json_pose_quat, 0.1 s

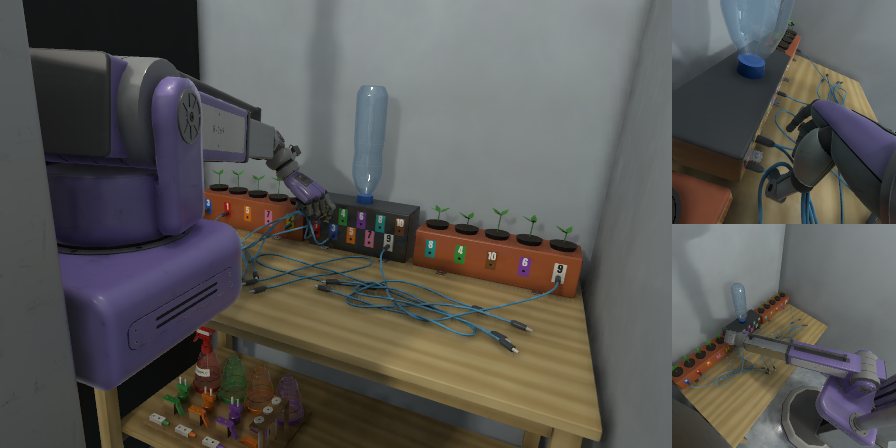R 762 73 101, 31 -2 -95, -16 -99 -3, 37, tips 15 9 113, 15 85 114, 6 36 86, -9 32 79, -18 32 71. Base. Camera -306 -406 444, 89 35 -30, 38 -92 5
{"arm": {"position": [0.762, 0.073, 0.101], "rotation": [0.003, -0.984, 0.082, -0.155], "gripper": 0.037, "thumb": [0.015, 0.009, 0.113], "index": [0.015, 0.085, 0.114], "middle": [0.006, 0.036, 0.086], "ring": [-0.009, 0.032, 0.079], "little": [-0.018, 0.032, 0.071]}, "base": [0.000, 0.000, 0.000]}

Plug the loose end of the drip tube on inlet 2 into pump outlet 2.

{"arm": {"position": [0.757, 0.075, 0.110], "gripper": 0.035, "thumb": [0.015, 0.010, 0.113], "index": [0.015, 0.086, 0.114], "middle": [0.006, 0.036, 0.087]}}
